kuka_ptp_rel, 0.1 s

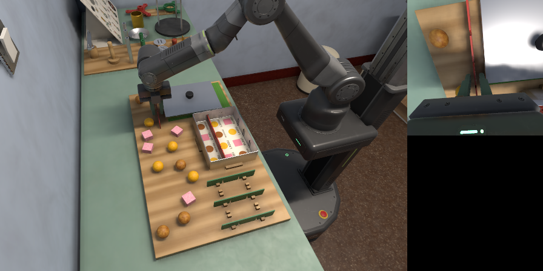R joints 11 57 61 0 62 82, 668 -178 49, 0 1 -100, -100 5 0, 19. Torso joints 427. Base. Camera 721 536 749, -21 -61 -77, -96 28 3

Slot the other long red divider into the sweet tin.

PTP_REL {A1 -0.03, A2 0.08, A3 -0.12, A4 0.04, A5 0.15, A6 0.00}
GRIP(0.1)
